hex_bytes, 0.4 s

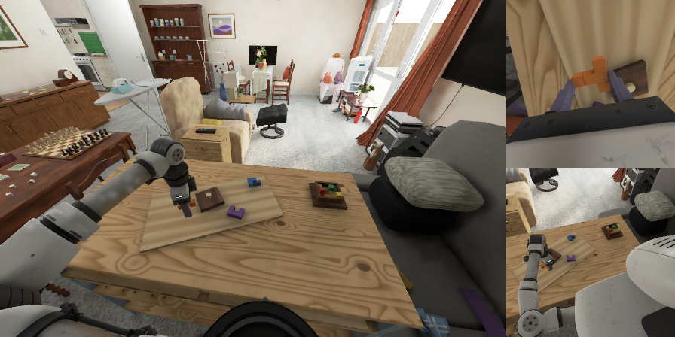R -228 473 377, 0 100 -1, -31 1 95, 60. Base. Camera 574, 0 63 78, 100 0 0

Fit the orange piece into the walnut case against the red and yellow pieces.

3C178681D80480C2AF817800800800
